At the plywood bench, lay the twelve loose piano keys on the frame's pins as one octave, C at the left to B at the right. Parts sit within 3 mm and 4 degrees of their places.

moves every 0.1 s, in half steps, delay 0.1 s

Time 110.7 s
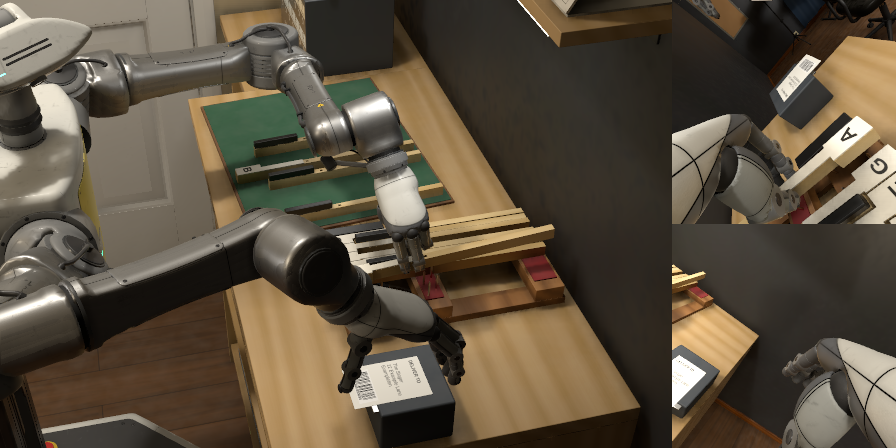C538 R515715452500600500598500521104t509490633i525612635m507613635r489613631e407670417 L528761555523597504477501597007t516462634i526439636m506439635r489453560e470723654

Lt499483494
Lt499483494
Lt499483494
L497500503494502500500t499483494
L497502503t498483494
L497504503t498483494
L496506501t498483494
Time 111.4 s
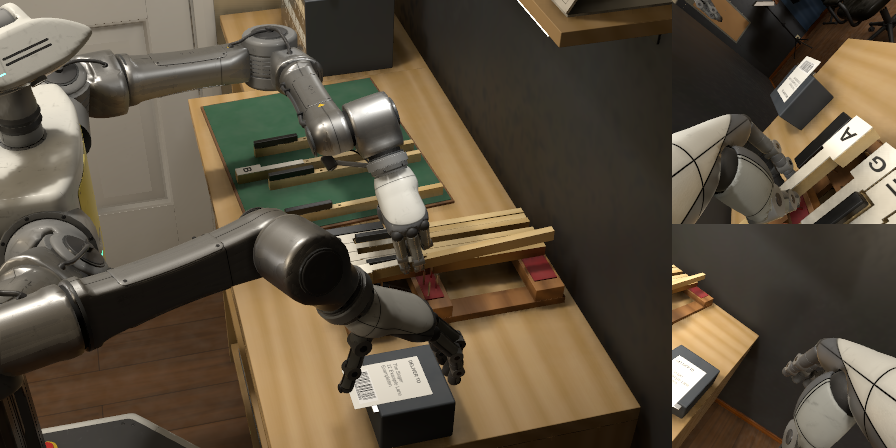C538 R515715452500600500598500521104t509490633i525612635m507613635r489613631e407670417 L528762555523597502477504597007t516462634i526439636m506439635r489453560e469725655

L497508500t498483494
L497508500t498483494
L497508503t498483494
L497510503t498483494
L497510503499502498500t498483494e498502501
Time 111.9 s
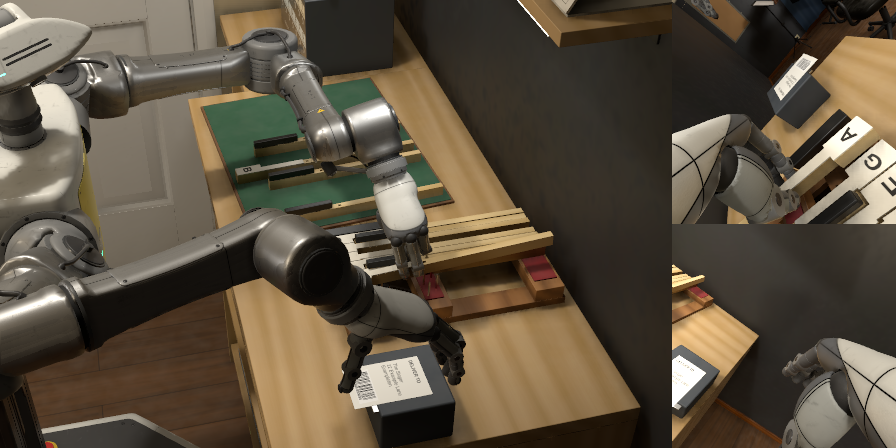C538 R515715452500600500598500521104t509490633i525612635m507613635r489613631e407670417 L528765555523597502477504597007t516462634i526439636m506439635r489453560e469727655

L498510501t498483494
L498508501t498483494
L497508503t498483494
L497506503t497483494
Lt497483494
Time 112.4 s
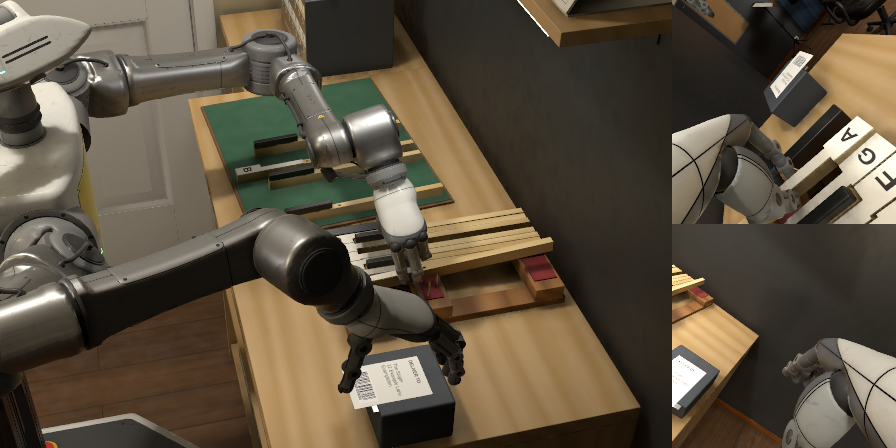C538 R515715452500600500598500521104t509490633i525612635m507613635r489613631e407669417 L528768555524597501478504598007t516462634i526439636m506439635r489453560e469728655

Lt497483494
Lt497483494
L498498501t497483494
Lt498490497i499506498m500505498
Lt500498500i500501500m500501500
Lt500501500i500499500m500499500
hold
Lt500500499i500499499m500499499
